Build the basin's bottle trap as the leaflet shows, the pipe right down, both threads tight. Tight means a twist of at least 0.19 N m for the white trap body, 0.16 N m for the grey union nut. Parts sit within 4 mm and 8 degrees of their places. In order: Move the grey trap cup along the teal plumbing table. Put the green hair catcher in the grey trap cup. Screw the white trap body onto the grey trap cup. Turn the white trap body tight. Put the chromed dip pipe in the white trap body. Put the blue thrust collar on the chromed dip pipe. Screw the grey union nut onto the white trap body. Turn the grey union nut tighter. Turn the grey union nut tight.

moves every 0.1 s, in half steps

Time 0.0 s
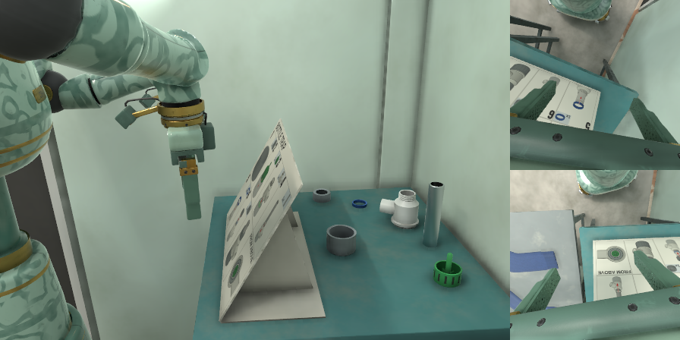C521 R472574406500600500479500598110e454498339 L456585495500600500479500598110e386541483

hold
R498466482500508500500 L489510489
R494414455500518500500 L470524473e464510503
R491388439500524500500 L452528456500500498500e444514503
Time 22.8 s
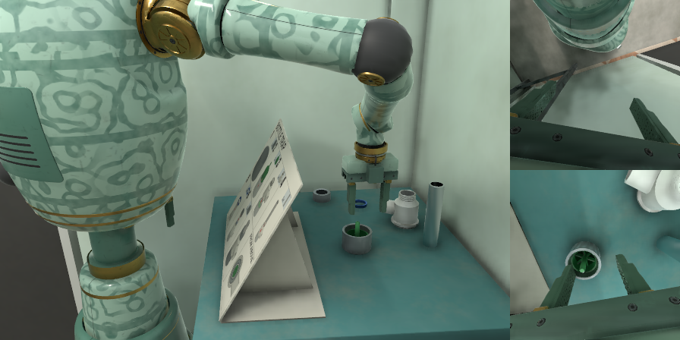C521 R561613469500600500600500505070e544519409 L423639513500600500413500550110e361581477

R565466548500522500500
R569468549500522500500
R571472549500522500500
R571480549500522498500
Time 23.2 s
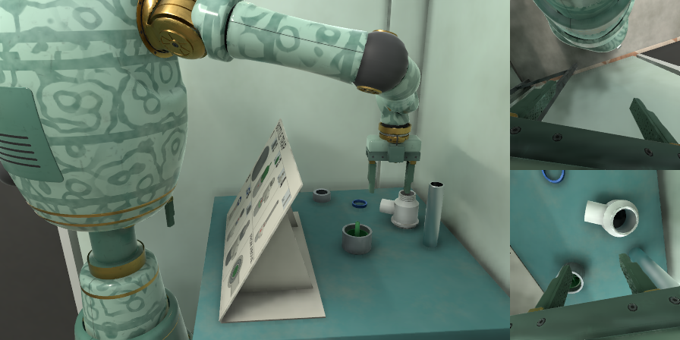C521 R576606480499600500599501488070e546524418 L423639513500600500413500550110e361581477

R570486551498522498500
R563494545498522498500
R550502534500522498500
R530506521500516498500
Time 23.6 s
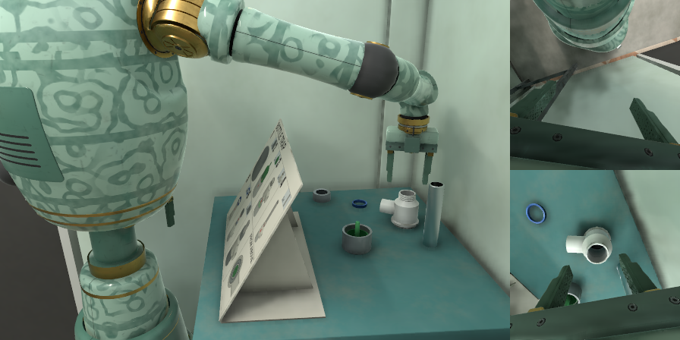C521 R588605489499600500596501471070e547529432 L423639513500600500413500550110e361581477

R513504507
R504502501500502498500
hold
hold
hold
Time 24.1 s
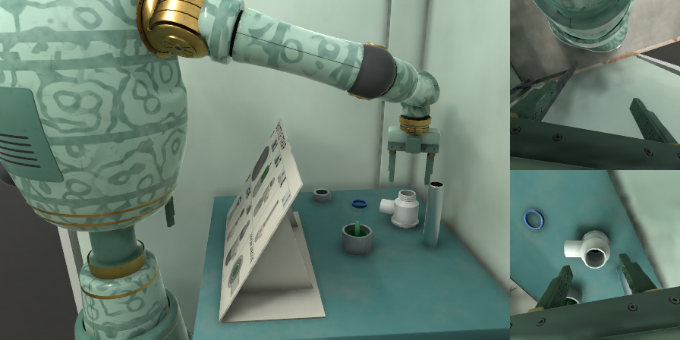C521 R589606489499600500595501470070e547530434 L423639513500600500413500550110e361581477

R498516498498500498500
R497534497
R498540498
R500538500
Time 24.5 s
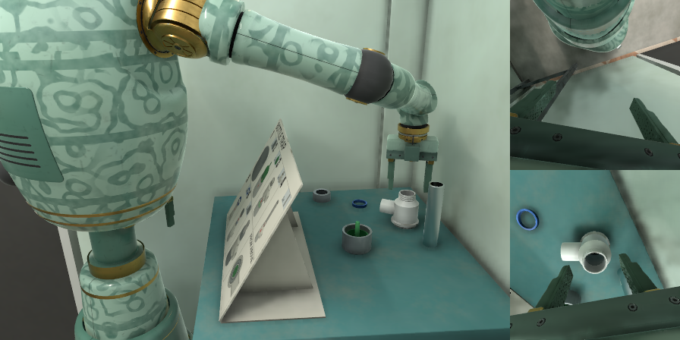C521 R589612489500600500595500470070e546533436 L423639513500600500413500550110e361581477

R500528500
R498518500
hold
R500502500
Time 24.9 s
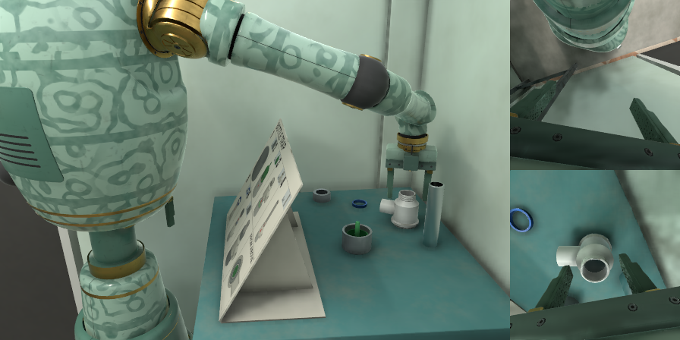C521 R589616489500600500595500470070e545535437 L423639513500600500413500550110e361581477

hold
R500500500500500500460
R500498500500500500460
R500498500500500500460
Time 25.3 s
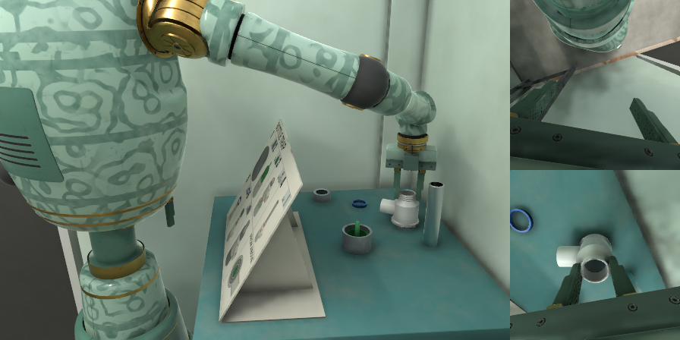C521 R589616489500600500595500470039e545535437 L423639513500600500413500550110e361581477

R500500500500500500490
R500500500500500500490
R498500500500500500490
hold
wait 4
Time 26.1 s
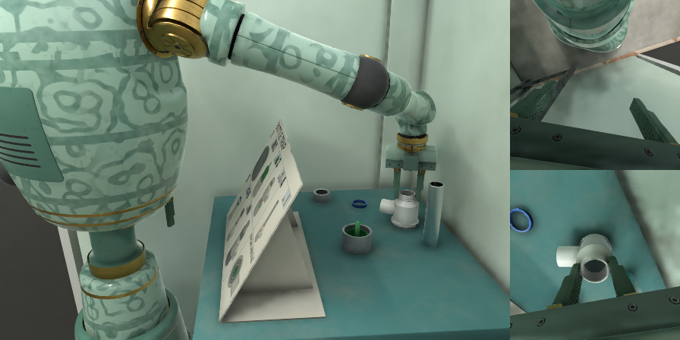C521 R589616489500600500595500470039e545535437 L423639513500600500413500550110e361581477

R495472497500486500500
R488446491500472500500
R470436479500466500500
R452436466500466502500
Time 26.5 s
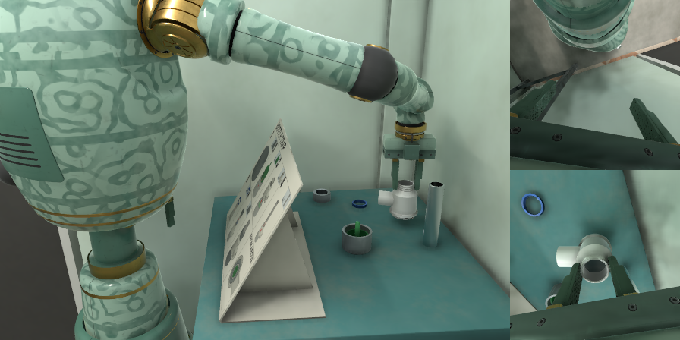C521 R585607487501600500599499486039e547529429 L423639513500600500413500550110e361581477

R440444457500466502500
R431456453499466504500
R425466450499466504500
R426474448500466502500
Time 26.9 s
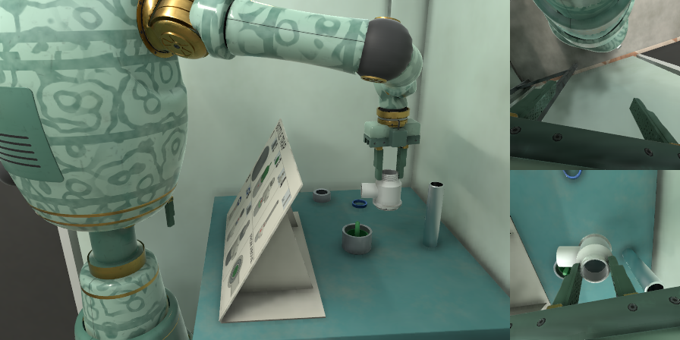C521 R571597476501600500599499512039e546518413 L423639513500600500413500550110e361581477

R424482448500466502500
R424490448500466502500
R438496457500464502500
R456500469499468504500
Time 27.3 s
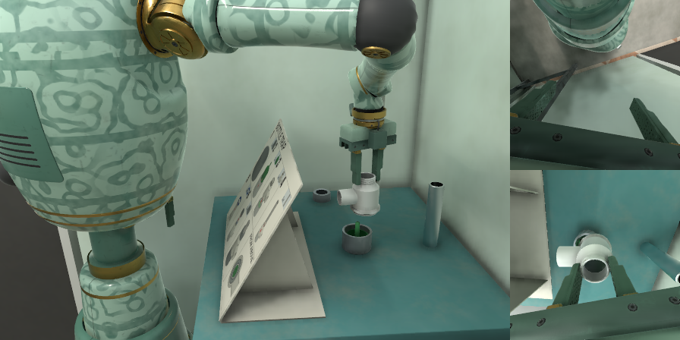C521 R556594466501600500592499538039e542508402 L423639513500600500413500550110e361581477

R477502484500480502500
R493500496
hold
hold
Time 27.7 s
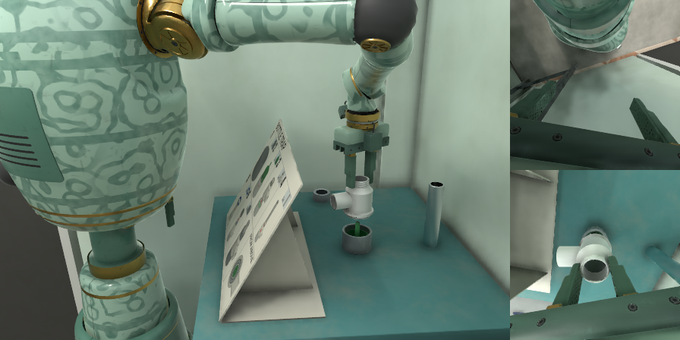C521 R553595464501600500589500546039e542506401 L423639513500600500413500550110e361581477

R500514500
R498530500502500502500
R500534500
R500532500
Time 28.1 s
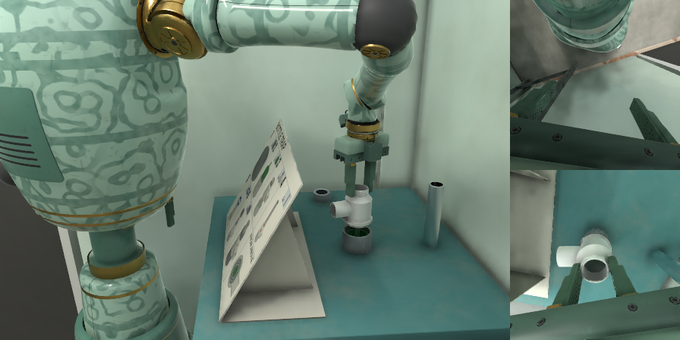C521 R553601464499600500589500546039e542508402 L423639513500600500413500550110e361581477

R498526498
R498518500
R500512500
R500510500
